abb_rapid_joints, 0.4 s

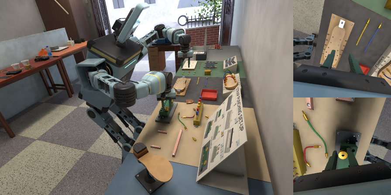R joints 120 37 -98 114 -93 83 -33, 447 -141 851, -1 0 -100, -94 -35 1, 30. L joints -21 120 51 110 106 -80 -41, 474 348 953, 0 1 -100, 99 13 1, 43. Torso joints 372. Base. Camera 733 -1025 1443, -37 80 -47, 93 36 -12
T_ROB_R: MoveAbsJ [119.7,37.5,-97.8,114.5,-92.6,83.1,-33.3], vmax, fine, tool0;
T_ROB_R: g_MoveTo 30.0;
T_ROB_L: MoveAbsJ [-21.4,120.1,50.8,109.6,105.7,-80.2,-40.8], vmax, fine, tool0;
T_ROB_L: g_MoveTo 42.8;
Set_torso [371.8];
Set_base [0.0,0.0,0.0];

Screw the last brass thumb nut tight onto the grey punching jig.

T_ROB_R: MoveAbsJ [119.4,37.0,-97.6,115.2,-93.0,83.2,-32.0], vmax, fine, tool0;
T_ROB_R: g_MoveTo 29.5;
Set_base [0.0,0.1,0.0];
